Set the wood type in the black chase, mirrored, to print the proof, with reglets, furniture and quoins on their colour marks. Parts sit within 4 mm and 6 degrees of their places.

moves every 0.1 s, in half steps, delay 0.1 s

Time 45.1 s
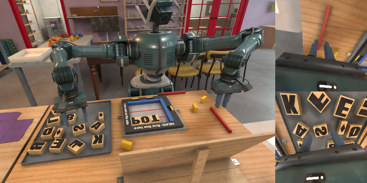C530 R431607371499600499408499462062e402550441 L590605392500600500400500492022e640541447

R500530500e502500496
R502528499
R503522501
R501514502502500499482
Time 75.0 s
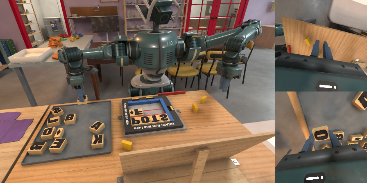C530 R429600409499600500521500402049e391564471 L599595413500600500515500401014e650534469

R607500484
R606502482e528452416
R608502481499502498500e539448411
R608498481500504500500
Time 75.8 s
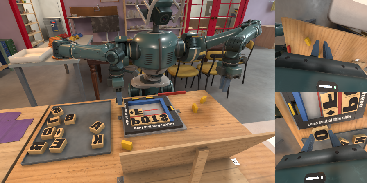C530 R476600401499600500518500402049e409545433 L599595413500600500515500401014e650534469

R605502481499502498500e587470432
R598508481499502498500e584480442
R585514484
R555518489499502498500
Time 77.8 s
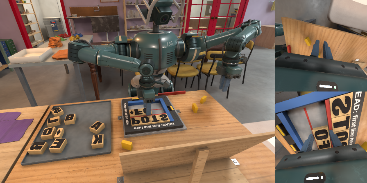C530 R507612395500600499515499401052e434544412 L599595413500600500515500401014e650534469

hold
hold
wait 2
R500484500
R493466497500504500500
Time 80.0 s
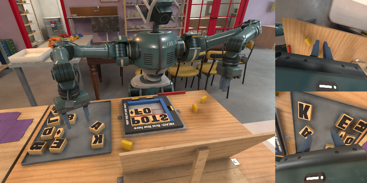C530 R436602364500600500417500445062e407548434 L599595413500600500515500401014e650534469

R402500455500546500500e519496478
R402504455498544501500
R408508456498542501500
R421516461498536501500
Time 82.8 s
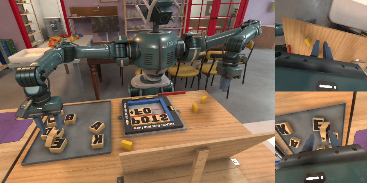C530 R415600355499600500402499479048e410548430 L599595413500600500515500401014e650534469

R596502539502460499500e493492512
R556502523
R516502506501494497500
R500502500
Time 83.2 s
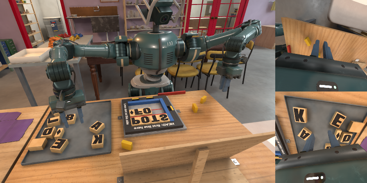C530 R434600362499600499411499454044e408547433 L600595413500600500515500401014e650534469

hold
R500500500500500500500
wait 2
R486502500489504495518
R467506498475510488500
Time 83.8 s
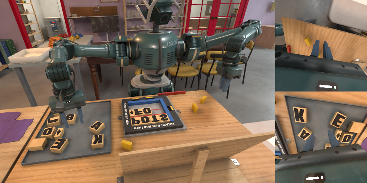C530 R433600362500600499411500454044e408547433 L599595413500600500515500401014e650534469

R440510497455518479500
R418512497440526475500
R406510496430528475500
R401510496427528477500
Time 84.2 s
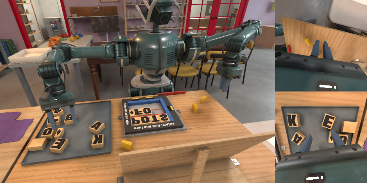C530 R421602362511594469406499466062e396556451 L599595413500600500515500401014e650534469

R406512496430528482500
R415514499439524488500e495548597
R442516500457516493500
R471516500476510497500
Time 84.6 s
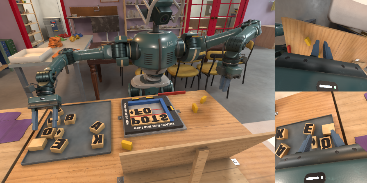C530 R401605361511565425401500485062e391568477 L599595413500600500515500401014e650534469

R490512499490504499500
R497504499
hold
hold
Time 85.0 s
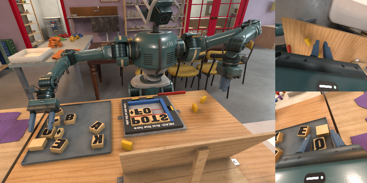C530 R397608361509556418401500489062e391570481 L599595413500600500515500401014e650534469

R499508491
R498516482501502502500
R498522475
R499522469
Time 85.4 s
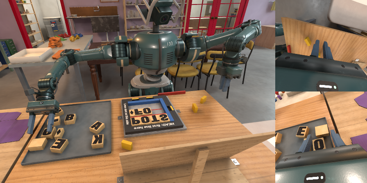C530 R397609359508556418401499490062e391569479 L599595413500600500515500401014e650534469

R501520473
R503516479
R502510484
R501506490
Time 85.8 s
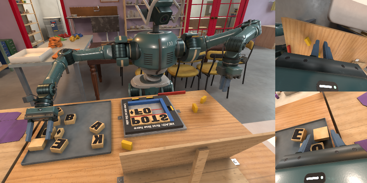C530 R397613354508556418401499490062e391566472 L599595413500600500515500401014e650534469

hold
hold
R500500500501500502481
hold
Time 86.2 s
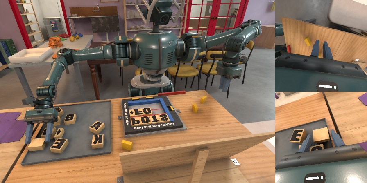C530 R397614352508556418401499490062e391566470 L599595413500600500515500401014e650534469

R502500499500500500500
hold
hold
hold
R500484500500500500490
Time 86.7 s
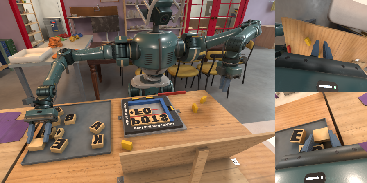C530 R397614352507557418401498490049e391566470 L599595413500600500515500401014e650534469

R501464502
R502444503504502499500
R507436510513508501500
R519456526530518502500
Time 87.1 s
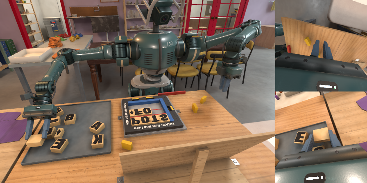C530 R397608353507558419400499491049e391566472 L599595413500600500515500401014e650534469

R528482542546530501500
R532498548554536498500
R535506549554536495500
R537510552557536491500
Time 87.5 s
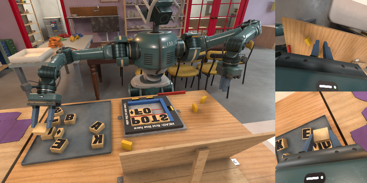C530 R402601359495576435400499507049e392563467 L599595413500600500515500401014e650534469

R541508554556538487500
R543506553555538482500
R544506552553536479500
R545506554550536474500
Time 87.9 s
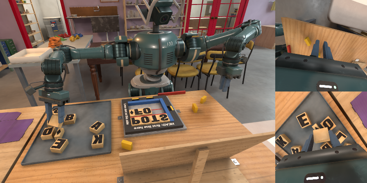C530 R411603372490597478407499537049e395558455 L599595413500600500515500401014e650534469

R547502553548536471500
R549498552545536467500
R552498549544538466500e507492486
R553502547542538462500
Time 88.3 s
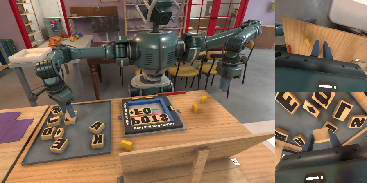C530 R421603383510599514421500561049e397556448 L599595413500600500515500401014e650534469

R549508542537534461500
R536524532526526471500
R522534519516518480500
R511538509
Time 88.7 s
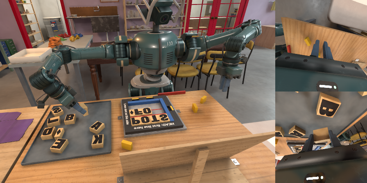C530 R431604391538587531437500577049e397557448 L599595413500600500515500401014e650534469

R504534502
R500524500
R500514500500500500513
hold
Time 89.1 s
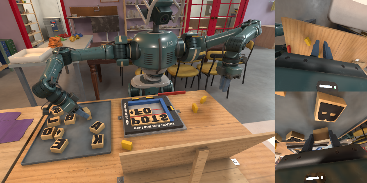C530 R433612393545583533441500581049e397559449 L599595413500600500515500401014e650534469

hold
hold
hold
hold
R500486500
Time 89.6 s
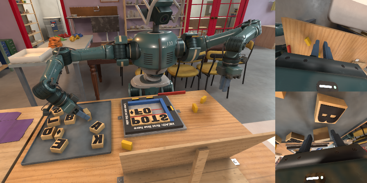C530 R433613393545583533441500581062e397559449 L599595413500600500515500401014e650534469

R500472500498500504500
R504458502486500519500
R509452506473500535500
R513464508463500549500
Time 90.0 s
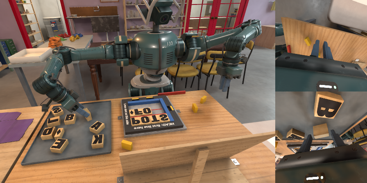C530 R433608393540587530441500581062e396558451 L599595413500600500515500401014e650534469

R514482510458500557500
R514492510456500560500
R513496508456500560500
R513498508456500560500
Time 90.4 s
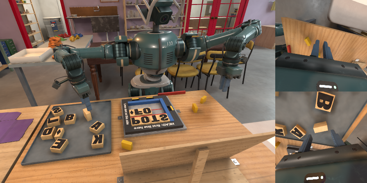C530 R436602395501600500441500581062e394558457 L599595413500600500515500401014e650534469

R514500510458500559500
R512502511460500558500e518482452
R513502508462498552500e528476441
R511506505471498536500
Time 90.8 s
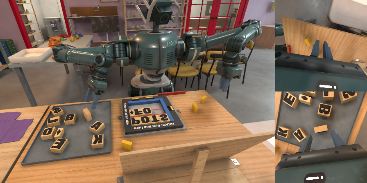C530 R439602397458585470441500581062e396556450 L599595413500600500515500401014e650534469

R505510504483500521500
R502508503
R500504500499500503500
hold
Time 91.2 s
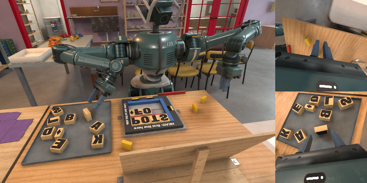C530 R440603398443570458441501581062e401554442 L599595413500600500515500401014e650534469

hold
R495508496500502500500
R487516492
R482522488
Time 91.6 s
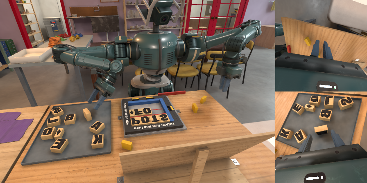C530 R440604398443570458441500581062e401554442 L599595413500600500515500401014e650534469

R479524487
R482522488
R486518490
R490512492
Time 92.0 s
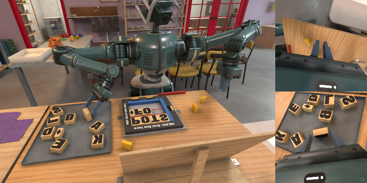C530 R436609395442570458442500581062e399557445 L599595413500600500515500401014e650534469

R495508496
R497504499
hold
R500500500
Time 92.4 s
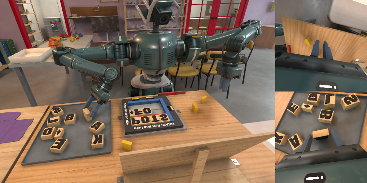C530 R434611394442570458442500581062e399557446 L599595413500600500515500401014e650534469

R502500499500500500481
hold
hold
hold
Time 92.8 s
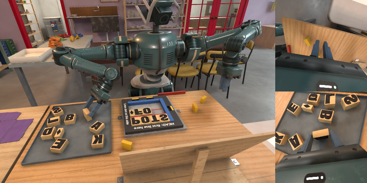C530 R435611394442570458442500581051e399557445 L599595413500600500515500401014e650534469

hold
hold
R500484500
R498466501502502499490
R499458506509512489500
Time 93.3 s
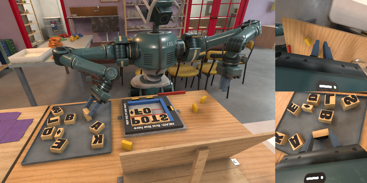C530 R435610394442570458441500581049e399557446 L599595413500600500515500401014e650534469

R499460510517520474500
R503474515521528462500
R506490520522534454500
R508498519522536450500
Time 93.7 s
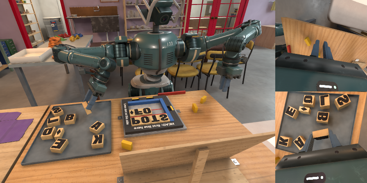C530 R435602396449581470450500587049e397555449 L599595413500600500515500401014e650534469

R508500519519536449500
R509500518515536447500
R510500515511536445500
R511500512507536445500
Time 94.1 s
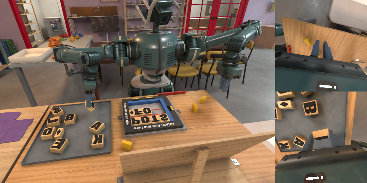C530 R436602400479597494475500597049e394558457 L599595413500600500515500401014e650534469

R511498512502536446500
R511498509499536445500
R510500508497536445500
R509500506492536445500e498544580
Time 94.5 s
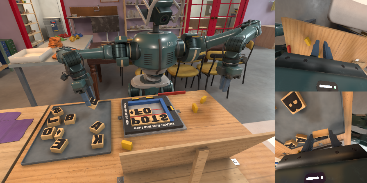C530 R439602403525597497507501600049e391564470 L599595413500600500515500401014e650534469

R508502504489536447500e506552580
R508512502487532451500
R506526501486528457500
R501540502491518475500
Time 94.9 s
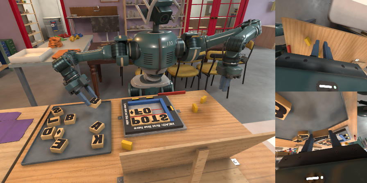C530 R440603404558579479533501594049e392574487 L599595413500600500515500401014e650534469

R500546500
R500544500500500500500
R500534500
R500522500e501508502
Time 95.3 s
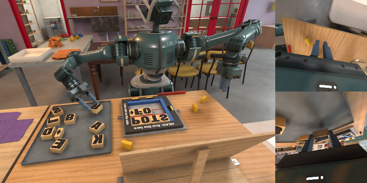C530 R441612404564571471540501592049e394577494 L599595413500600500515500401014e650534469

R500514500500500500513e501508502
hold
hold
hold
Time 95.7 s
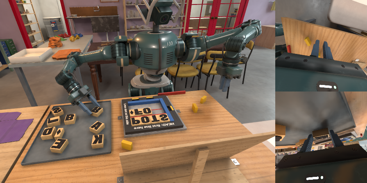C530 R441616404564571471540501592060e394578494 L599595413500600500515500401014e650534469

hold
hold
R500486500
R500468500499500503500
R502448499506500516500
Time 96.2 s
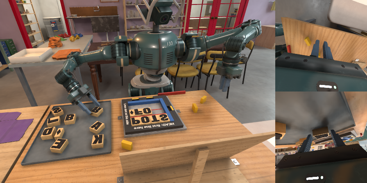C530 R440614404564571471540501592062e394577494 L599595413500600500515500401014e650534469

R506438498513500530500
R508458497522500548500
R508486497529500562500
R507504496530500567500
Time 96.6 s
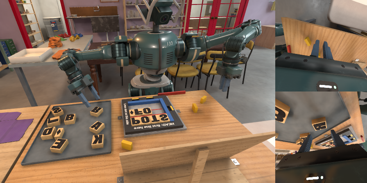C530 R441604404547586478540501592062e391571485 L599595413500600500515500401014e650534469

R507512496528500563500
R504516499521500546500
R503516501512500528500
R500512500
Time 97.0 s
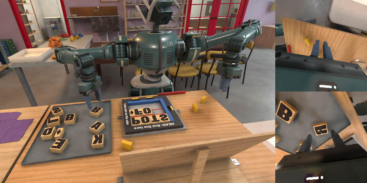C530 R443606403503600498540501592062e393561462 L600595413500600500515500401014e650534469

R500504500
hold
R500500500500500500500
R500502500
R500512500
